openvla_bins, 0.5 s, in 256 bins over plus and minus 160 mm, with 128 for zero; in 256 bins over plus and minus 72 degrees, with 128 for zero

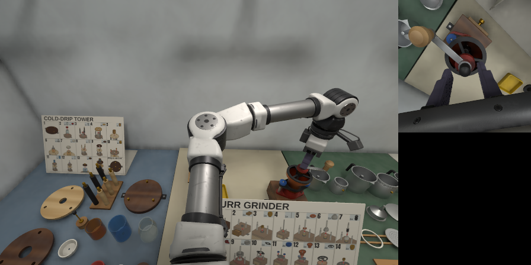R 370 100 597, 0 80 60, -64 46 -61, 40. Base. Camera 1475, 0 -80 -60

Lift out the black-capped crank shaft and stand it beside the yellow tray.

128 132 130 128 128 128 0 128 128 128
